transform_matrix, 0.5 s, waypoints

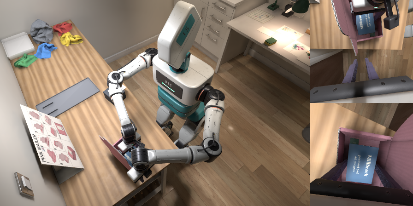R 514 55 37, 11 1 -99, 99 6 11, 107. L 560 246 179, 0 0 -100, -100 -2 0, 30. Base. Camera 688 494 1157, -39 -44 -81, -73 69 -3
right matrix: -0.064 0.992 0.106 0.514 0.998 0.064 0.008 0.055 0.001 0.107 -0.994 0.037; gripper: 0.107
left matrix: 0.020 -1.000 -0.004 0.560 -1.000 -0.020 -0.002 0.246 0.002 0.004 -1.000 0.179; gripper: 0.030
base: 0.000 0.000 0.000

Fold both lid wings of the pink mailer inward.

right matrix: -0.065 0.992 0.105 0.511 0.998 0.064 0.008 0.056 0.001 0.106 -0.994 0.055; gripper: 0.108
left matrix: 0.020 -1.000 -0.003 0.560 -1.000 -0.020 -0.002 0.246 0.002 0.003 -1.000 0.179
